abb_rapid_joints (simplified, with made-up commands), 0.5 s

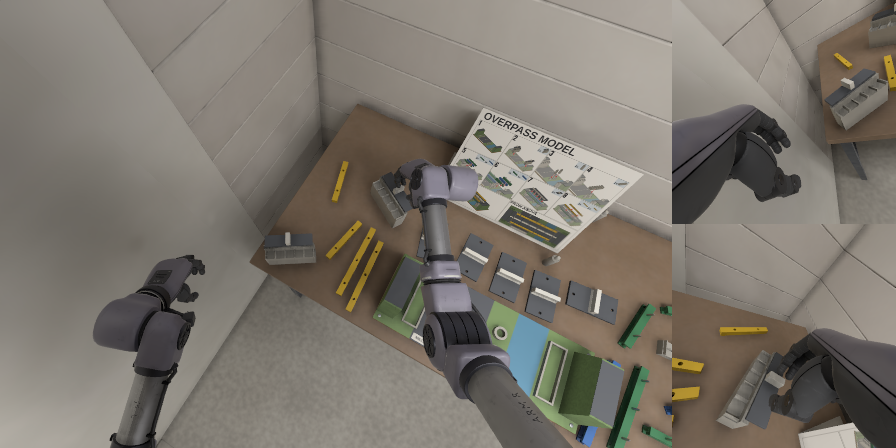R joints 27 -3 68 13 -62 -27, 621 -197 159, -1 1 -100, 91 42 -1, 30, tips 15 25 124, 23 70 125, 5 70 125, -11 40 66, -27 37 59. L joints -25 20 128 10 -64 14, 351 331 207, 0 0 -100, -100 0 0, 40, tips 15 -19 124, 23 -74 125, 5 -74 125, -11 -40 66, -27 -37 59. Torso joints 698. Base. Head 0 69. Camera 216 0 935, 36 0 -93, 0 -100 0
T_ROB_R: MoveAbsJ [26.6,-3.2,68.0,13.4,-61.5,-27.2], v10, fine, tool0;
T_ROB_R: g_MoveTo 30.1;
T_ROB_R: Set_thumb [15.2,24.8,124.1];
T_ROB_R: Set_index [22.5,69.9,125.3];
T_ROB_R: Set_middle [5.0,69.8,125.0];
T_ROB_R: Set_ring [-11.3,39.9,66.3];
T_ROB_R: Set_little [-27.0,37.5,59.3];
T_ROB_L: MoveAbsJ [-25.2,20.0,127.7,10.1,-64.4,13.5], v10, fine, tool0;
T_ROB_L: g_MoveTo 39.9;
T_ROB_L: Set_thumb [15.1,-19.1,124.2];
T_ROB_L: Set_index [22.9,-74.0,125.4];
T_ROB_L: Set_middle [5.0,-74.2,125.0];
T_ROB_L: Set_ring [-11.3,-40.3,65.8];
T_ROB_L: Set_little [-26.9,-37.2,59.5];
Set_torso [697.7];
Set_base [0.0,0.0,0.0];
Set_head [-0.1,68.8];

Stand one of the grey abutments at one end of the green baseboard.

T_ROB_R: MoveAbsJ [31.6,-3.8,59.2,14.4,-57.7,-29.9], v80, fine, tool0;
T_ROB_R: Set_thumb [15.2,25.0,123.9];
T_ROB_R: Set_index [22.4,70.2,125.1];
T_ROB_R: Set_middle [5.0,69.4,125.3];
T_ROB_R: Set_ring [-11.3,39.9,66.4];
T_ROB_R: Set_little [-27.1,36.9,59.4];
T_ROB_L: MoveAbsJ [-25.1,20.2,127.7,10.3,-64.5,13.6], v10, fine, tool0;
T_ROB_L: g_MoveTo 40.2;
T_ROB_L: Set_thumb [15.3,-18.8,124.4];
T_ROB_L: Set_index [23.0,-74.1,125.5];
T_ROB_L: Set_middle [5.0,-74.9,125.1];
T_ROB_L: Set_ring [-11.3,-40.2,65.7];
T_ROB_L: Set_little [-27.1,-37.1,59.6];
Set_base [0.1,-0.2,0.0];
Set_head [-0.2,68.8];
